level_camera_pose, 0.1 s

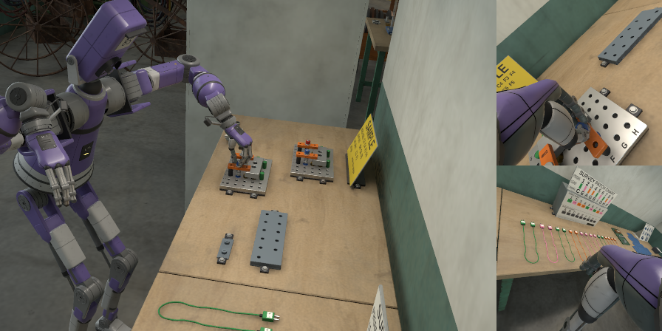R -403 635 988, 1 100 0, 64 0 -77, 96, tips 15 -12 123, 21 106 124, 4 106 125, -13 107 122. L 25 865 1603, 0 100 1, -91 -1 42, 9, tips 16 -35 124, 24 -58 125, 6 -59 125, -10 -41 57. Base. Camera 954, 3 48 88, 100 -7 0
R399659497501600500564500423096t500500500i500500500m500500500r500500500 L506716651500600501409499542009t500500500i500500500m500500500r500500500 B500500500

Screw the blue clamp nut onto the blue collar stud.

R399659497500600500564500423096 L507716651499600501429499571000t499480493i498507498m500510495r500499499
